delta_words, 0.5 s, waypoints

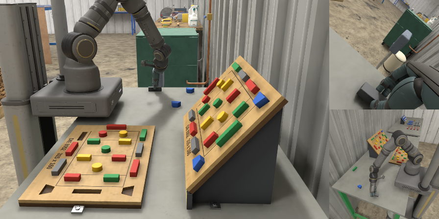R -51 409 1452, -14 99 1, 1 -1 100, 15, tips 13 24 104, 17 50 105, 4 52 105. Base. Camera 433, 0 34 94, 100 1 0

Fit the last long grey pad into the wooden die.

R up 33 near 12 tipaway 0 close 15t501514496i500490497m500496499 B500500500
